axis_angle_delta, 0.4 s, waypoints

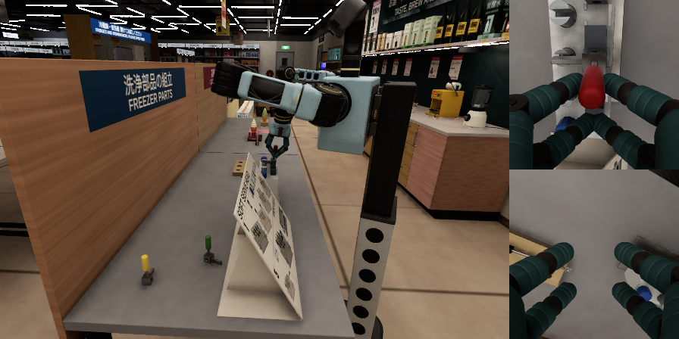R 382 -279 1120, 0 0 -100, -76 65 0, 30, tips 19 -23 131, 19 23 131, -19 23 131, -19 -23 131. L 306 -3 1042, 18 -10 -98, -91 -40 -13, 9, tips 19 12 130, 19 -14 130, -19 -4 130, -19 5 130. Base. Camera -110 1039 1375, 41 -84 -34, -90 -44 2

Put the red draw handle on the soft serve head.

right position: 0.0 0.0 0.0; rotation: -1.00 0.01 0.08 0.1; gripper: 3.0; thumb: 0.0 0.0 0.0; index: 0.0 0.1 0.0; middle: 0.0 -0.1 0.0; ring: 0.0 0.0 0.0
left position: 0.0 0.0 -0.3; rotation: 0.89 0.37 0.25 2.0; gripper: 0.0; thumb: 0.0 -2.7 -1.6; index: 0.0 4.1 -3.0; middle: 0.0 3.7 -3.2; ring: 0.0 -3.8 -3.2
